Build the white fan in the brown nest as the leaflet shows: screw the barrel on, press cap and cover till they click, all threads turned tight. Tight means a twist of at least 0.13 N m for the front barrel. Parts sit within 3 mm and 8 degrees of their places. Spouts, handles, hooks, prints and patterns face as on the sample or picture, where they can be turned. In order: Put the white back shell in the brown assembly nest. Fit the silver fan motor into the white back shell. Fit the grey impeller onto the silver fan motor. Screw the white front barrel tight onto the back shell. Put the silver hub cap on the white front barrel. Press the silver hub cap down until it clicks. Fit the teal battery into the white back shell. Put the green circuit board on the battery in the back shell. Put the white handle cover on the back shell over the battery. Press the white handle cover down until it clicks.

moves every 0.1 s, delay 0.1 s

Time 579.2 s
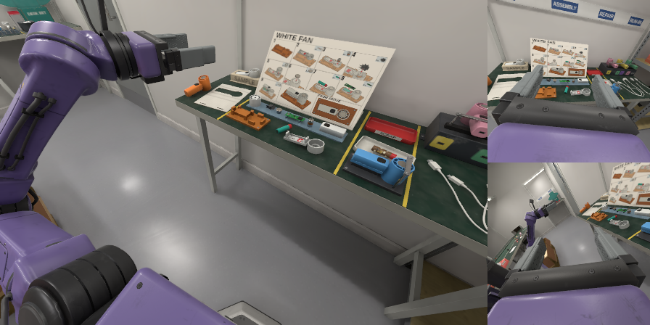C545 R567526265441507581577536553094e618585168 L476523356574507566566504425094e380575290

hold
R500498500 L500498500
R500494500e500494500 L500494500e500494500
R500488500e500488500 L500488500e500488500
R500481500e500481500 L500481500e500480500
R500474500e501475501 L500474500e500475501
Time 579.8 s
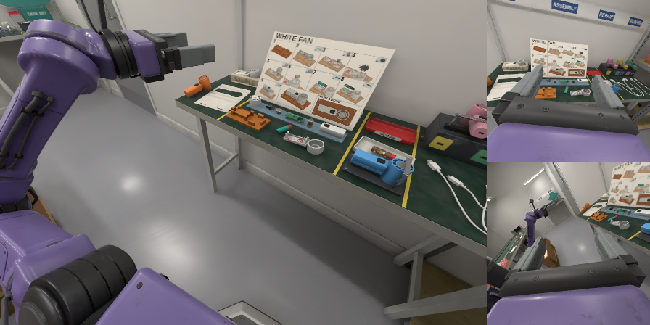C545 R567526265441507581577536553094e618584168 L476522356574507566566504425094e380574290

R500468500e502469502 L500468500e501470502
R500467500e502468502 L500467500e501469502
R500471500e501471501 L500471500e500472501
R500475500e500475500 L500475500e500475500
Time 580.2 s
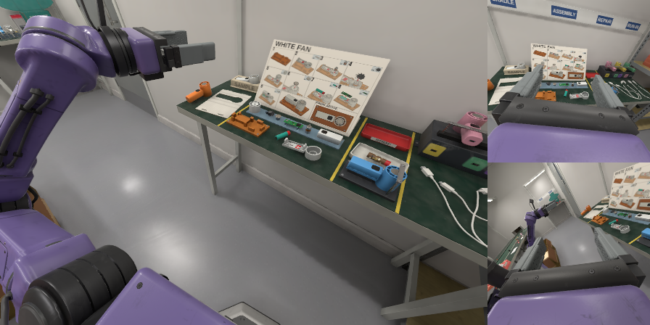C545 R567524265441507581577536553094e619582168 L476521356574507566566504425094e381573291

R500475500e500475500 L500475500e500476500
R500475500e500475500 L500474500e500475500
R500476500e499477500 L500477500e500477499
R500474500e500475500 L500475500e500475500
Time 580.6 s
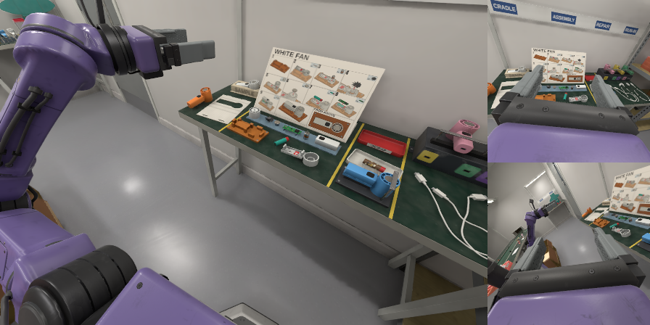C545 R567524265441507581577536553094e619582168 L476521356574507566566504425094e381573291

R500473500e500473500 L500473499e500473500
R500473500e500473500 L500472500e500473500
R500474499e500474500 L500474500e500473500
R500475499e500476500 L500475500e500475500
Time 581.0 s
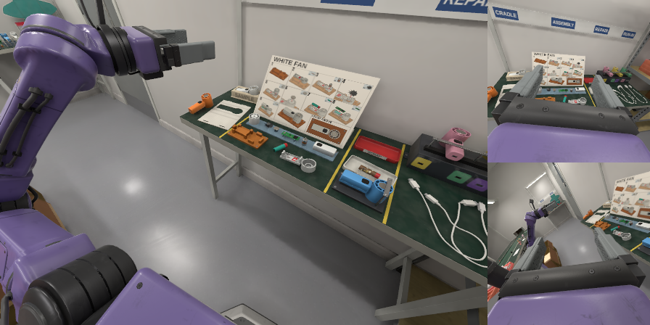C545 R567524265441507581577536553094e619582169 L476521356574507566566504425094e381573291

R500477500e499477499 L500477500e500477499
R500475500e499475500 L500475500e500475500
R500472500e500472500 L500472500e500472500
R500473500e500473500 L500473500e500473499
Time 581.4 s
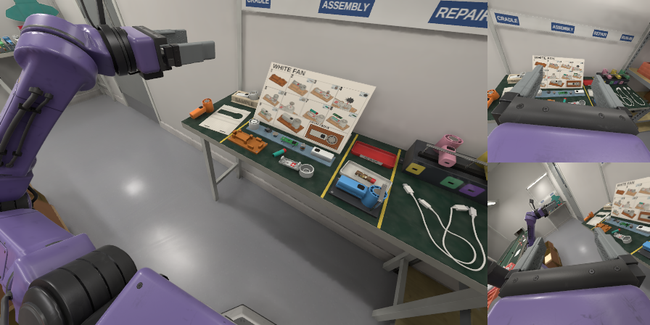C545 R567525265441507581577536553094e619582168 L476521356574507566566504425094e381573291

R500475500e499473499 L500475500e500474499
R500478500e498477498 L500478500e499477498
R500483500e497482497 L500483500e499481497
R500490500 L500490500
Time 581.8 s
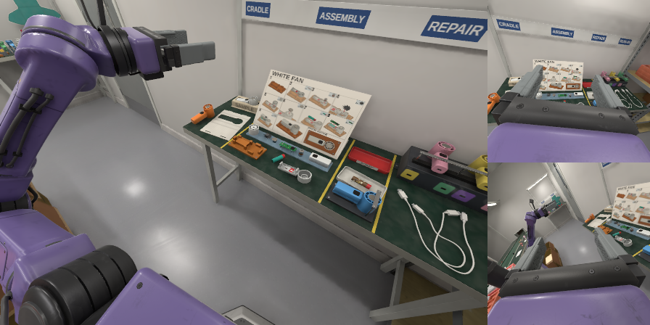C545 R567525265441507581577536553094e618583168 L476522356574507566566504425094e380574290

hold
hold
L500499500
hold
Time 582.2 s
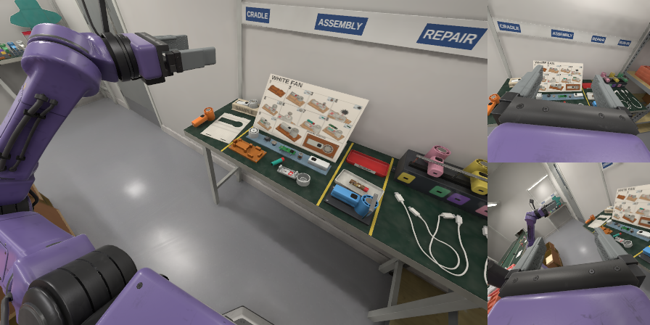C545 R567526265441507581577536553094e618585168 L476523356574507566566504425094e380575290

hold
hold
B500500501
B502500507
B505500517
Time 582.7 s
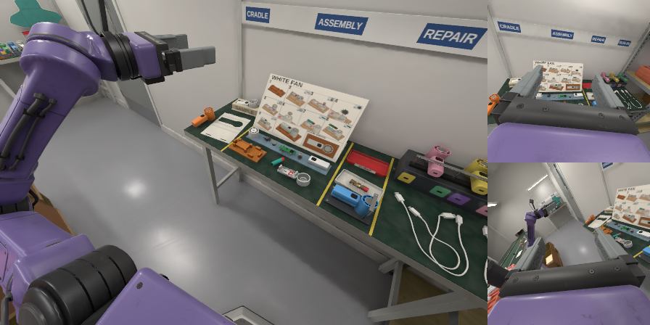C545 R567526265441507581577536553094e618585168 L476523356574507566566504425094e380575290

B508500528
L499500502 B511500538
R499500502 B513501548
B516501557
